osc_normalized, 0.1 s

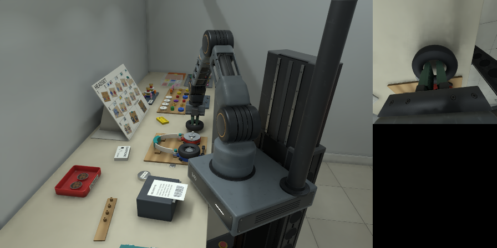R -33 -466 38, 1 0 -100, -85 53 0, 11. Base. Camera 531 601 621, -39 -81 -44, -91 42 3

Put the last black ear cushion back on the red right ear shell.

[0.056, 0.087, 0.075, 0.000, 0.000, 0.000, 0.74, 0.000, 0.000, 0.000]
